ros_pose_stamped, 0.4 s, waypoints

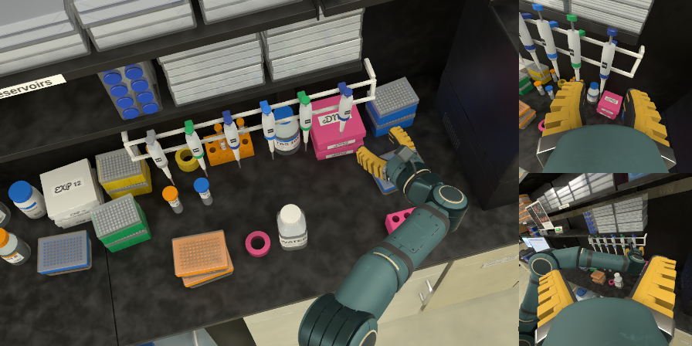R 241 -235 692, 85 52 -7, 52 -85 -8, 87. L 639 -151 473, 93 28 -22, 30 -95 3, 54. Camera 100 133 1526, 46 -3 -89, -24 -97 -9
right_pose: {position: {x: 0.2410, y: -0.2353, z: 0.6918}, orientation: {x: -0.711, y: -0.169, z: -0.648, w: 0.213}}
right_gripper: {position: 0.0870}
left_pose: {position: {x: 0.6386, y: -0.1506, z: 0.4729}, orientation: {x: -0.772, y: -0.128, z: -0.618, w: 0.081}}
left_gripper: {position: 0.0535}

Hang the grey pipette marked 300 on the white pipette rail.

right_pose: {position: {x: 0.2409, y: -0.2353, z: 0.6919}, orientation: {x: -0.712, y: -0.169, z: -0.648, w: 0.213}}
left_pose: {position: {x: 0.6180, y: -0.1573, z: 0.4765}, orientation: {x: -0.771, y: -0.132, z: -0.617, w: 0.086}}
left_gripper: {position: 0.0522}
